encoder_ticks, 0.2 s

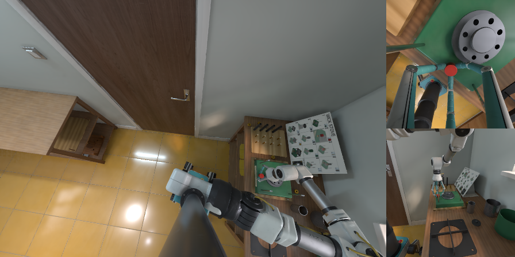R joints 33 98 -65 122 -103 60 2, 270 -419 73, 0 0 -100, -89 -45 0, 28, tips 0 -20 198, 18 10 199, -18 10 198. Torso joints 438. Base. Camera 30 10 1138, 34 15 -93, 39 -92 -1
2425,3161,1307,3431,880,2727,2076,28,0,-20,198,18,10,199,-18,10,198,438,0,0,2048

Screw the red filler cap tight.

2430,3159,1303,3429,883,2729,2528,13,0,0,191,-12,-6,186,10,-6,186,438,0,0,2048
